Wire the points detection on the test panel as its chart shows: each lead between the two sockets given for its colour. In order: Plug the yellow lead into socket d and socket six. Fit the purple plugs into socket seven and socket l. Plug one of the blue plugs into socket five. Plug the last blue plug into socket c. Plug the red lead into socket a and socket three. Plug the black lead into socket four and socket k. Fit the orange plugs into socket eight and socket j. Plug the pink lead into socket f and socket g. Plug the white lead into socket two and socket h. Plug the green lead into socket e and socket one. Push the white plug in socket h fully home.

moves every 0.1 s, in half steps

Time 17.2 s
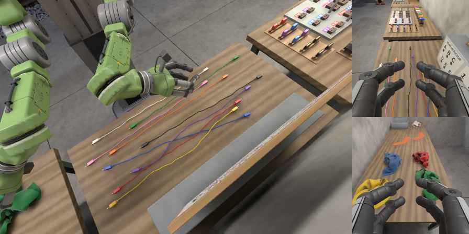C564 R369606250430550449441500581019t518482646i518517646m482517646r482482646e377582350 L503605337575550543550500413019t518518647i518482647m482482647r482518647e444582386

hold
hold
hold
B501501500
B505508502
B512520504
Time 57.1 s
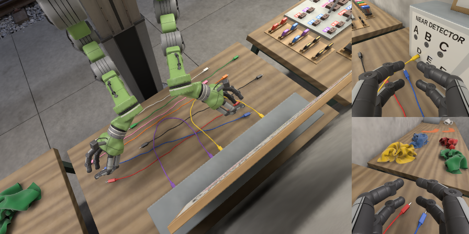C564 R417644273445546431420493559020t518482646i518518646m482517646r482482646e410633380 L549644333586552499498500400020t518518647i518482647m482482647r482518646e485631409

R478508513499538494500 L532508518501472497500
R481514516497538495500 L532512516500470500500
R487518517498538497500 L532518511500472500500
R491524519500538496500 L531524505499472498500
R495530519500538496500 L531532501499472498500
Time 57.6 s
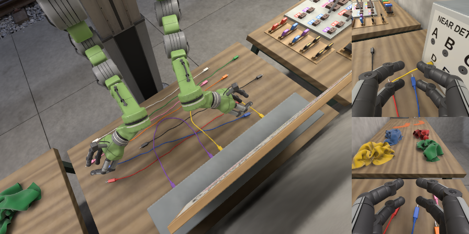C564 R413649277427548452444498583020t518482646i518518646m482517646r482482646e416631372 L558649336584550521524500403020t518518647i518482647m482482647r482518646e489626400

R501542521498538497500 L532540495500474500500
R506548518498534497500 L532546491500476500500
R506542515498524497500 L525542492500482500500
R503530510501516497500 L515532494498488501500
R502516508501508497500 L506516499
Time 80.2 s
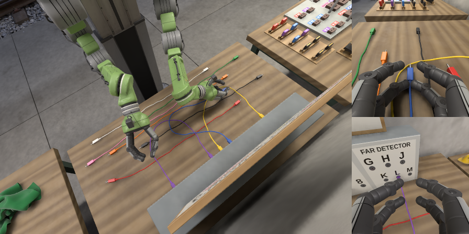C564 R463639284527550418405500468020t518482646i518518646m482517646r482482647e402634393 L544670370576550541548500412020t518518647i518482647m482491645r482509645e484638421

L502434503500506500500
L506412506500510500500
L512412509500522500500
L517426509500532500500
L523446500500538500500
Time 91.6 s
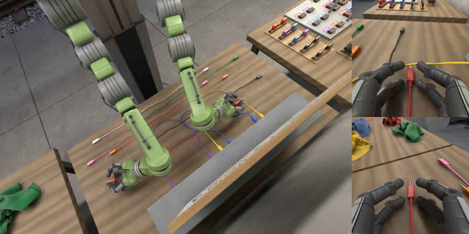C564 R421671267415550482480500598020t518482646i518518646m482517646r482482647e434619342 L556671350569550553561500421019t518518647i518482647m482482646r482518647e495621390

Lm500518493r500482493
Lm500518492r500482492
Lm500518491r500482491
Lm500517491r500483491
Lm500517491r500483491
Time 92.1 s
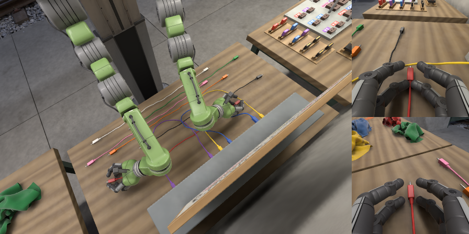C564 R421671267415550482480500598020t518482646i518518646m482517646r482482647e434619342 L556671350569550553561500421019t518518647i518482647m482491644r482509644e495621390

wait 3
Rm500496500r500505500
hold
Rm500496500
hold
hold
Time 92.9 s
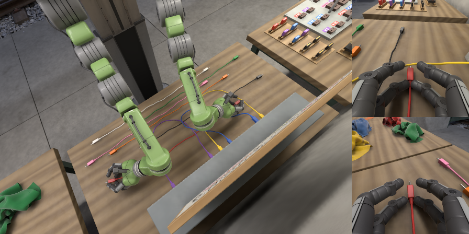C564 R421671267415550482480500598020t518482646i518518646m482513646r482487647e434619342 L556671350569550553561500421019t518518647i518482647m482491644r482509644e495621390

hold
hold
hold
hold
Rm500483492r500517492
Rm500482491r500518491
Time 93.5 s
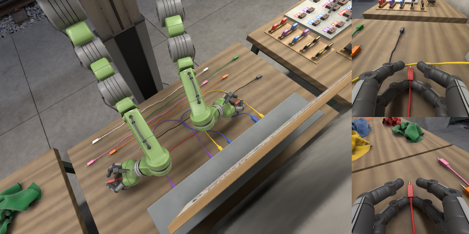C564 R421671267415550482480500598020t518482646i518518646m482509645r482491645e434619342 L556671350569550553561500421019t518518647i518482647m482491644r482509644e495621390

Rm500482491r500518491
Rm500483491r500517491
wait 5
R489488497 L489490497
R482474492 L481476491
R479450492 L479450492
R479432501500498500500 L480434505
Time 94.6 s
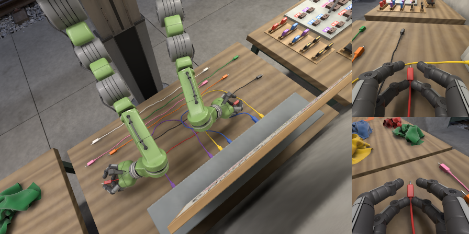C564 R418666265415550482480500598020t518482646i518518646m482509645r482491645e432619342 L553666348569550553561500421019t518518647i518482647m482491644r482509644e493619389

R481432527 L477434537
R481444558498498501500 L473446572500502500500
R474456574498498501500 L462458594
R461466576499498503500 L449468599502502499500
R453476574501496502500 L442476599
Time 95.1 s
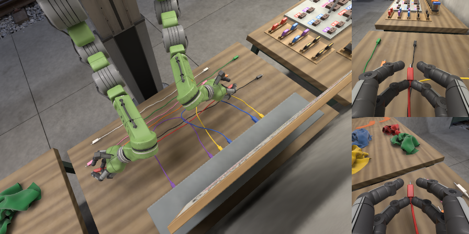C564 R412653277416551479477501597020t518482646i518518646m482509645r482491645e424621357 L545653364570551551559499419019t518518647i518482647m482491644r482509644e487622408

R449480572501494502500 L441480597504504500500
R459478564501486502500 L454480592504512500500
R474474555501476502500 L474476585506518499500
R498472536501466502500 L502474562506524499500
R520474514499462503500e482506536 L525476534507528500500e496536560
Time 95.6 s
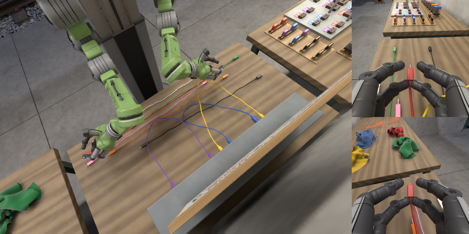C564 R404647292421551465460500592020t518482646i518518646m482509645r482492644e412626377 L535647384576550542547501412019t518518647i518482647m482492644r482509644e480624434

R538480494499462503500 L541482506507530500500
R549484485499462503500 L549486489508530498500
R554484482498460501500 L553484480506532499500
R559486486500460500500 L551486480506532499500
R563486493500460500500 L546488480503534498500
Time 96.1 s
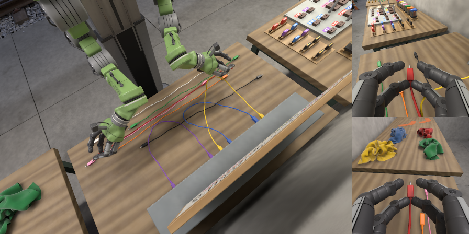C564 R417642288437551441432500573020t518482646i518518646m482509645r482491645e409628384 L547643381584549523522506403019t518518647i518482647m482492644r482509644e481631441

R567490495498460501500 L542490477503534498500
R570492501498460501500 L537492476503534498500
R573492506500460500500 L534494475504532500500
R575494509500460500500 L530494476504532500500
R577494513499460498500 L528494477504534500500
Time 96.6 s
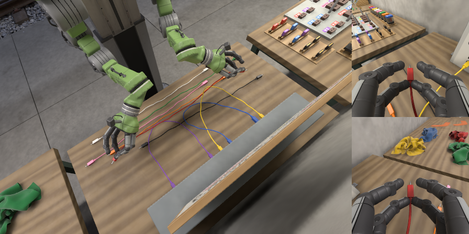C564 R436640288461550423411499545020t518482646i518518646m482509645r482491645e408630388 L557640374588548500495510401019t518518647i518482647m482492644r482509644e481634445

R578496519499460498500 L524496477503534498500
R579496523500460500500 L522496478503534498500
R582498526500460500500e495502508 L520498479504532500500e500514512
R583498527502460499500 L517500478505532501500
R587498530502460499500 L516500476503534501500
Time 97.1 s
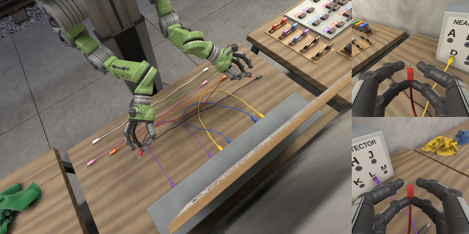C564 R458640293489551414401499512020t518482646i518518646m482509645r482491645e406631392 L562640368585548478467515407019t518518647i518482647m482492644r482509644e481636448

R588498532499460498500 L514498476503534501500
R591500532499458498500 L512498477504532500500
R592500534500458500500 L512498477504532500500
R595498535502460499500 L513500474504532500500
R599500534502460499500 L512500472503532501500
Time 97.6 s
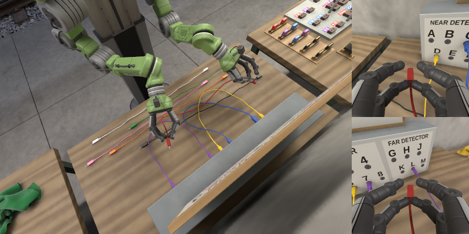C564 R483639301520551416403499477020t518482646i518518646m482509645r482491645e408632392 L566640360575550456442518421019t518518647i518482647m482492644r482509644e482636449

R601500533502460499500 L512500470503532501500
R603500530500460500500 L516498468504532500500
R604502515500462500500 L522500459504530500500
R604504499499466498500 L530502448503526501500
R584510476501476497500 L535510442502518499500
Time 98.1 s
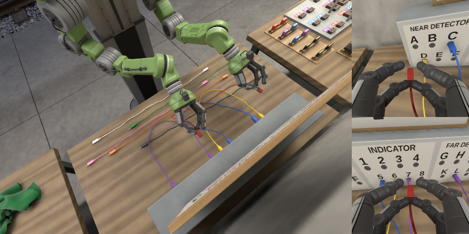C564 R510640307545551427415499447020t518482646i518518646m482509645r482491644e417631388 L571640349561552440423520439019t518518647i518482647m482492644r482509644e488635443

R561514457 L537516444
R536512458 L528514458500504500500
R519506470 L518506471
R505502485 L506502487
hold
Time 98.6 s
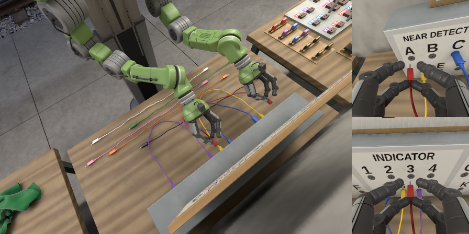C564 R520643299549551429418500443020t518482646i518518646m482509645r482492644e425630382 L578643339558552438420521443019t518518647i518482647m482492644r482509644e495634436

hold
hold
hold
hold
R499500498 L500498500
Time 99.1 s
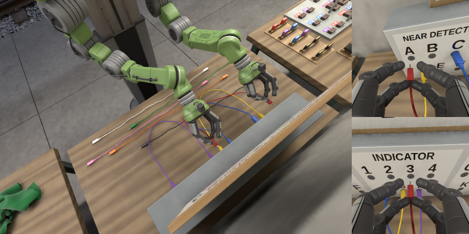C564 R520643299549551429418500443020t518482646i518518646m482509645r482492644e425630382 L578644339558552438421521443019t518518647i518482647m482492644r482509644e495634435

R497500499 L499500498
R497500499
hold
hold
R500498496 L501496497
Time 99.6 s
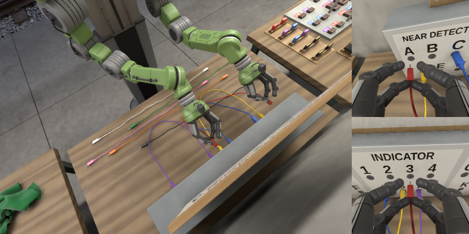C564 R520643298549551429418500443020t518482646i518518646m482509645r482491645e425630382 L578644339558552438421521443019t518518647i518482647m482492644r482509644e495634435

R504498491 L502494492497502499500
R508498486497500499500 L506494487496506498500
R510498485 L510496485496506498500
R508498486497500499500 L511496487496504498500
R507498489 L506498490
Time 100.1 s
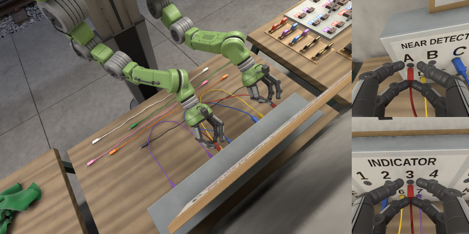C564 R523643295550550429418500443020t518482646i518518646m482509645r482491644e428629380 L580643335557550435419520445019t518518647i518482647m482492644r482509644e497634433

L501498495
hold
hold
hold
R500500496 L501498495
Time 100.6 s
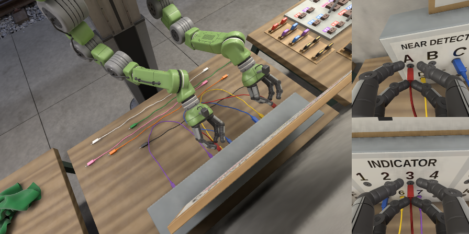C564 R523643294550550429418499443020t518482646i518518646m482509645r482491644e428629379 L580643335557550435419520445019t518518647i518482647m482492644r482509644e497634433

R506500490 L507498489
R510500482 L512500481
R515500477 L515500477
R519500473 L518500471
R519502473 L519502470
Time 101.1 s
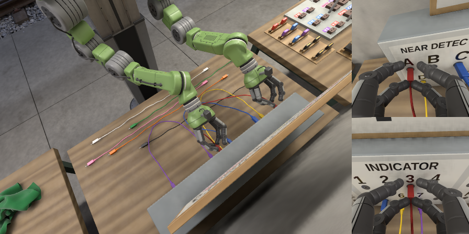C564 R524643292549550429418499443020t518482646i518518646m482510644r482492644e431628377 L582643333557551435419520445019t518518647i518482647m482492643r482509644e500633430

R518500471 L520500472499502498500
R518500471 L519500473
R517500474 L515500475
R508500486 L506500487
R499498498 L499498498
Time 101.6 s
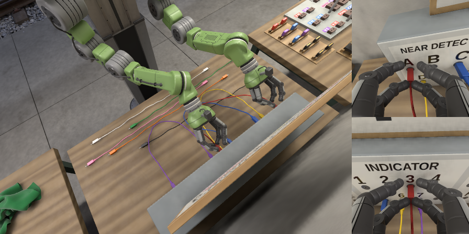C564 R524643292549551429418499443020t518482646i518518646m482510644r482492644e432628376 L582643333556551435418520446019t518518647i518482647m482492643r482510643e500632429

R496498500 L497498502
R497498499
hold
R501498497
Rm500507502r500493502 Lm500492503r500507503
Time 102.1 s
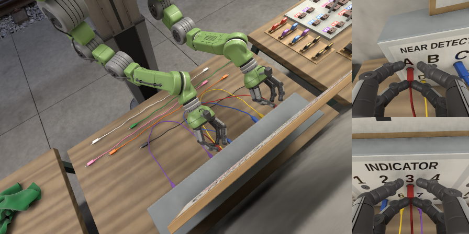C564 R524643292549550429418500443020t518482646i518518646m482509644r482491644e430629378 L581643333556550434419520446019t518518647i518482647m482491644r482509644e499633431

Rm500512503r500488503 Lm500488504r500511504
R499498498m500514503r500486503 Lm500486504r500513504
R492498507m500509502 L494498506m500491502
R486496520m500501500r500498500 L485496518m500499500r500502500
R474490539r500502500 L473490537r500498499
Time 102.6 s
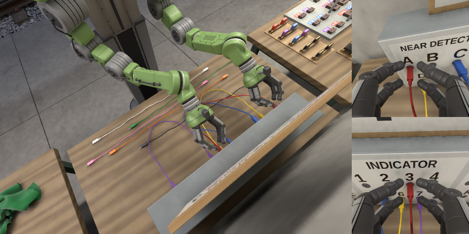C564 R523643294550550429418500443020t518482646i518518646m482520647r482479647e428629379 L580643335556550434418520446019t518518647i518482647m482480647r482521648e498634432

R462488550m500497500r500503500 L461486553
R454486560 L453484562m500502500
R452484565 L451484563
R455484561r500501500 L455486561e459500549
R461486553 L461486556e464498545
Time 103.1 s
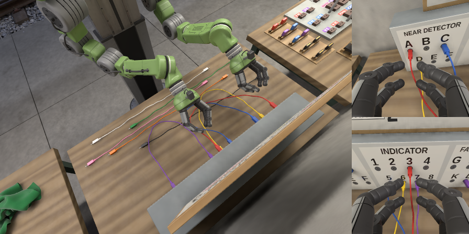C564 R512639309550549429418500443020t518482646i518518646m482518647r482482647e417631388 L569639350556550434418520446020t518518647i518482647m482482647r482519647e488636445

R471490538 L470488541e473498532
R482496525 L480494526e483500519
R491496512 L491496512e493498509
Le499498503
hold
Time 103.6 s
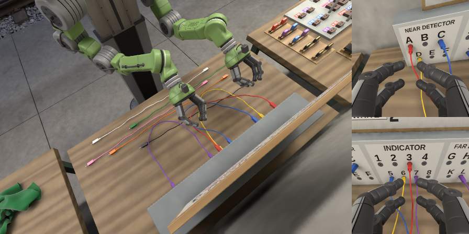C564 R509638314550549429418499443020t518482646i518518646m482518647r482482647e412631391 L566638355556550434419520446020t518518647i518482647m482482647r482519647e483635450

hold
R498498501
hold
L497498502
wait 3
B496498500
B486491500
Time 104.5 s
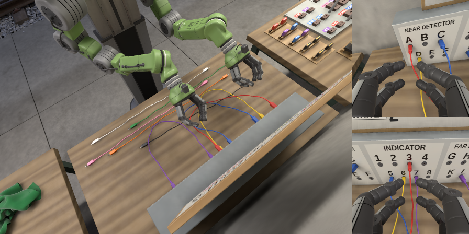C564 R509638314550550429418499443020t518482646i518518646m482518647r482482647e412631391 L565638355556550434418520446020t518518647i518482647m482482647r482519647e483635450

B472482500
B462475500
B459474499
B464477499
B476485500
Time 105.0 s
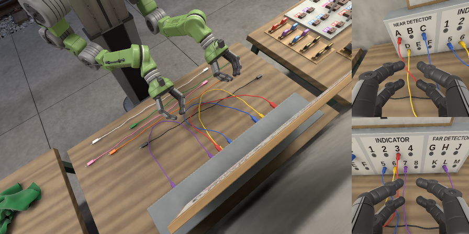C564 R487637322550549428418500443020t518482646i518518646m482518647r482482647e392631399 L544636363557549434419521446020t518518647i518482647m482482647r482519647e464635458

hold
hold
hold
R504502500500500500500
hold
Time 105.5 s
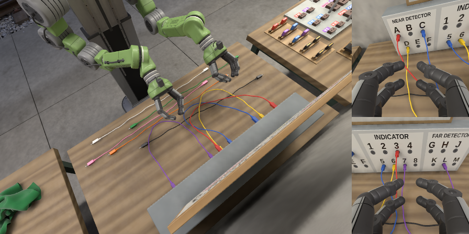C564 R489639322549550429418499443020t518482646i518518646m482518647r482482647e390631400 L545639363556550434418520446020t518518647i518482647m482482647r482519647e462635459

R485492506
hold
L500500500
hold
hold
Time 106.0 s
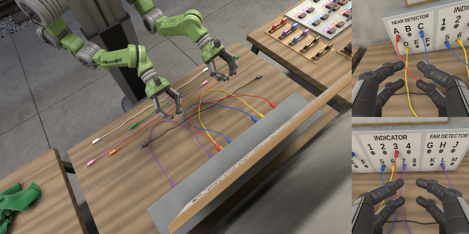C564 R487638322550549429418500443020t518482646i518518646m482518647r482482647e390631400 L543638363556550434419521446020t518518647i518482647m482482647r482519647e461635459

R492498498500506500500 L506498506500496500500
R481496495500512500500 L514496512497488499500
R469498486500522500500 L530496519496478500500
R459500478500530500500 L542500524496470500500
R454502474500536500500 L551502528496466500500
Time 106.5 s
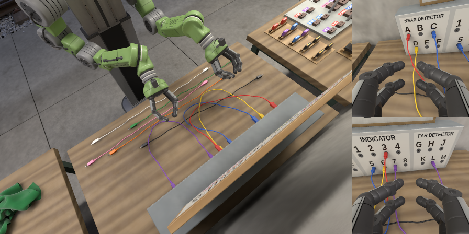C564 R481638319539550423411500455020t518482646i518518646m482518647r482482647e391631400 L550638367565549441427519435020t518518647i518482647m482482647r482519647e462636458

R452502473500538500500 L556502528496464500500
R452502473500540500500 L557502529496462500500
R453502475500540500500 L552502530494460501500
R454504476498542501500 L549506529494460501500
R455506478498542501500 L550506526496462500500
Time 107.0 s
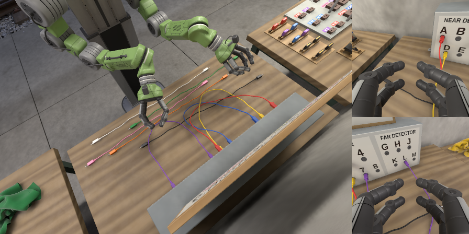C564 R469639312511549414401500487020t518482646i518518646m482518647r482482647e395630398 L565639375580547463452514414020t518518647i518482647m482482647r482519647e467636452

R459508478500540500500 L550508526496462500500
R462508478500540500500 L547508525496462500500
R464510482500540500500 L544510523496460500500
R465512484500540500500 L540510521496460500500
R470514485500540500500 L536514518494462501500
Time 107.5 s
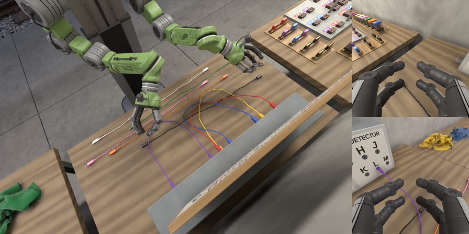C564 R458642307481549415403500523020t518482646i518518646m482518647r482482647e403628393 L577642381588547490483510402020t518518647i518482647m482482647r482519647e474635444

R474516487500540500500 L533516517494462501500
R478518490500540500500 L532518516496462500500
R480520493500540500500 L529520513496462500500
R485522495502538499500 L525522511496462500500
R489524497502538499500 L521524508494462501500
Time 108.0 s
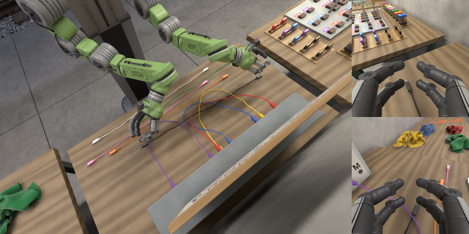C564 R453647304453549427416501555020t518482646i518518646m482518647r482482647e414623386 L586647386586548517517505402020t518518647i518482647m482482647r482519647e483631433

R493528500500540500500 L517526506494462501500
R495532503500540500500 L514530504496462500500
R500538504502538499500 L510536501496464500500
R503540505502534499500 L504538500496468500500
R503534505502526499500 L500532500496476500500
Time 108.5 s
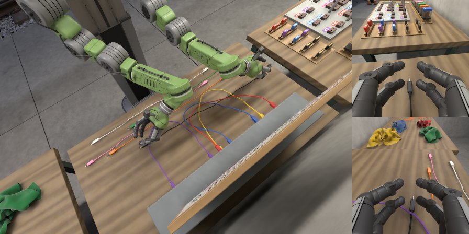C564 R452656305431549447440500580020t518482646i518518646m482518647r482482647e429616377 L590656387576549542547501412020t518518647i518482647m482482647r482519647e492625421

R501524506502516499500 L498522501496484500500
R499512505e515504489 L497510502498492501500e511490487
R498502504499502498500e506508494 Le507490491
Re502504496
hold
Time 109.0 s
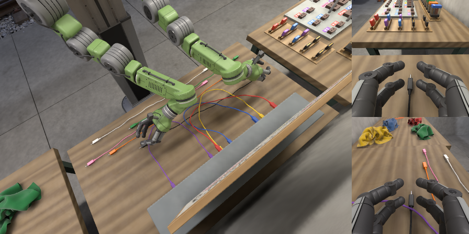C564 R452660306427550453446500584020t518482646i518518646m482518647r482482647e432615374 L590659387573550547554500416020t518518647i518482647m482482647r482519647e495622418

L498500501
hold
R496498500
R494498501 L496498500
hold
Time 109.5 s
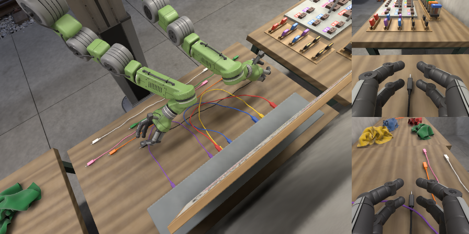C564 R452660306427550453446500584020t518482646i518518646m482518647r482482647e432615374 L590660387573550547554500416020t518518647i518482647m482482647r482519647e495622418

hold
R497498502
hold
R493498500 L498498501
R488500495 L498500501
R479508492500502500500 L497504502
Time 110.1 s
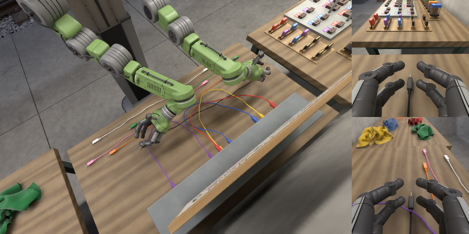C564 R451660305427550453446500584020t518482646i518518646m482518647r482482647e431616374 L590660387573550547554500416020t518518647i518482647m482482647r482519647e495622417

R470520485 L497510502499502498500
R471534487500504500500 L497518502
R482546492500504500500 L497526502500504500500
R501544502502504499500 L497532502500504500500
R519530512 L497538502500504500500
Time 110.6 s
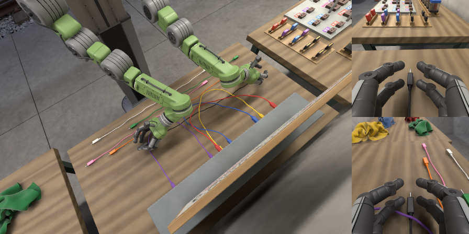C564 R448670303425550456449500586020t518482646i518518646m482518647r482482647e430620372 L590667387574550545552500414020t518518647i518482647m482482647r482519647e494625418

R527512519 L498532501
R520504518499500498500 L498520501
R511500510 L498506501
R503498505
hold
